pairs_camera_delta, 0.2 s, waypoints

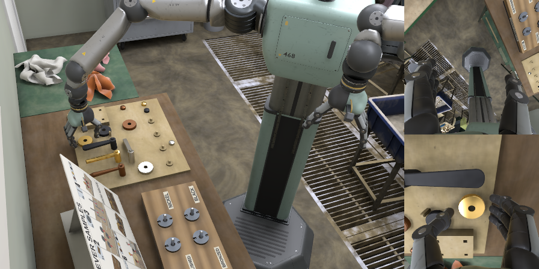R -443 12 1599, -6 73 68, -90 25 -35, 68, tips 0 -44 145, 23 42 147, 0 42 147, -23 42 147. L 353 -10 1123, -6 73 68, -95 -25 18, 126, tips 0 76 145, 23 -74 147, 0 -74 147, -23 -74 147. Base. Camera 1160, 6 -73 -68

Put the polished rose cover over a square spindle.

R: position x=-1 y=+6 z=+5 rotation rx=+0.0 ry=-0.1 rz=+0.1 grip=-1 thumb thumb_x=+0 thumb_y=+0 thumb_z=+0 index index_x=+0 index_y=+0 index_z=+0 middle middle_x=+0 middle_y=+0 middle_z=+0 ring ring_x=+0 ring_y=+0 ring_z=-1 | L: position x=+0 y=+0 z=+0 rotation rx=+0.0 ry=+0.0 rz=+0.1 | base forward=+0 left=+0 turn_left=+0.0
